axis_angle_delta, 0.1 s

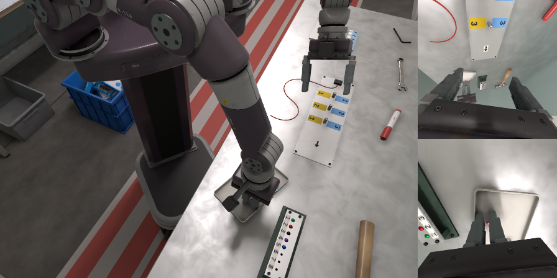R 462 53 16, 3 1 -100, -85 -53 -3, 14. L 318 348 152, 56 -29 -78, 77 54 35, 94. Camera 674 -161 691, -52 25 -82, 44 90 -1

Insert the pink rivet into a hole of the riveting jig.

right position: 0.0 0.0 0.0; gripper: 0.0
left position: 0.0 0.0 0.0
